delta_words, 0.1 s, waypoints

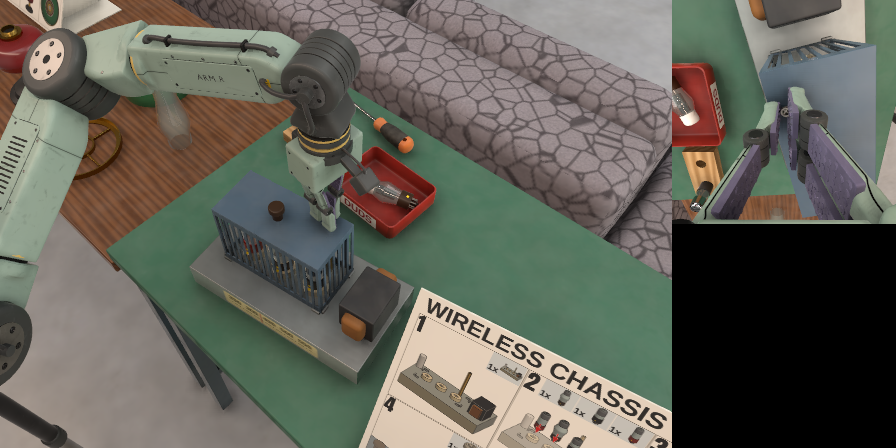R -22 635 484, 0 100 0, -74 0 -68, 6. Base. Camera 833, -1 81 59, 100 2 0

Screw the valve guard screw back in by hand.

R down 1 cw 37 close 6 B500500500
